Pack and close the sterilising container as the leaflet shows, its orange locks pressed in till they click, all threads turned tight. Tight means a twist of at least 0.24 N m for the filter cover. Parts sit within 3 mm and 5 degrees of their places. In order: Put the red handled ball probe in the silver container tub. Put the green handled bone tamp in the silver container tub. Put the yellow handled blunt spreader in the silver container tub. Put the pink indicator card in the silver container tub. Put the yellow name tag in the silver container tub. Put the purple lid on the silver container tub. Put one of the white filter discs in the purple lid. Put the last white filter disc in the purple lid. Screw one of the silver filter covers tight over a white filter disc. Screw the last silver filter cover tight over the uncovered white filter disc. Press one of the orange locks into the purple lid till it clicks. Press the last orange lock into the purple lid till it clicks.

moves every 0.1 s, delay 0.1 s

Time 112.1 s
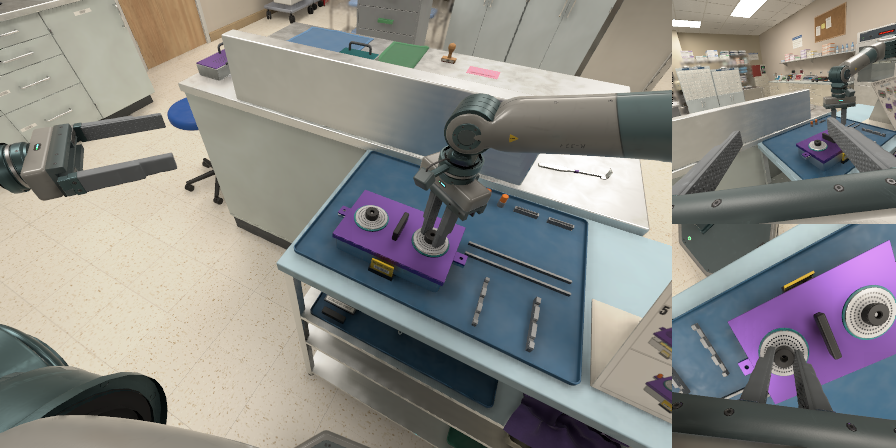C549 R551633352500600500475500597028e616541302 L432576360589507545545496411128e358617259

R500501499500568500500
R500501499500568500500
R500501499500568500500e495493502
R500501499500568500500
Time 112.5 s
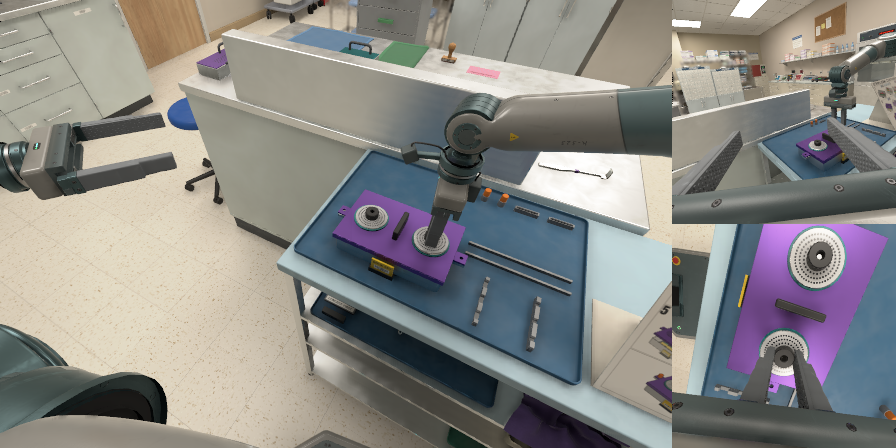C549 R551633352500600500544500590028e616539303 L432576360589507545545496411128e358616259

R500501499500568500500
R500501499500568500500
R500501499500568500500e493493503
R500501499500568500500
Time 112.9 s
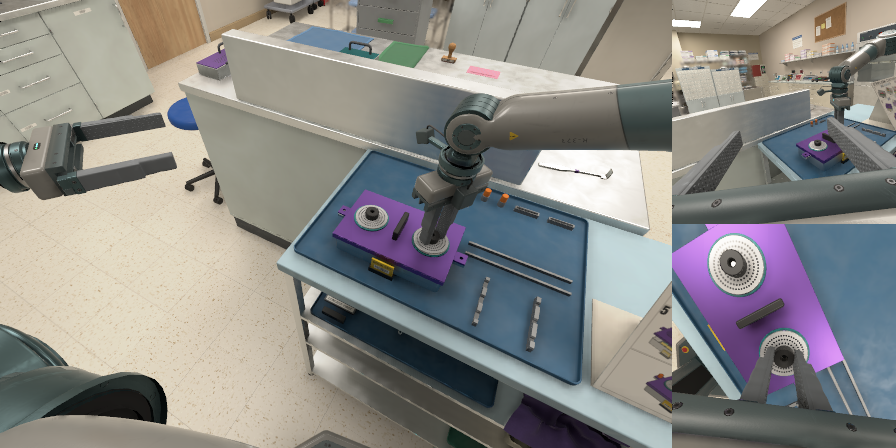C549 R551633352500600500598500522028e614536303 L432576360589507545545496411128e358616259

R500501499500568500500
R500501499500568500500
R500501499500568500500e494493502
R500501499500568500500
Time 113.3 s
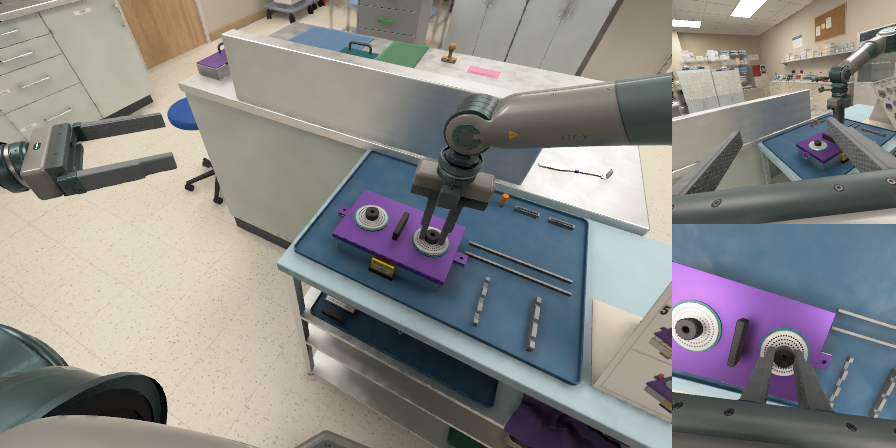C549 R551633352500600500589500454028e613533303 L432576360589507545545496411128e358617259

R500501499500568500500e492489502
R501501499500568500500
R501501499500565500500
R501500499500554500500
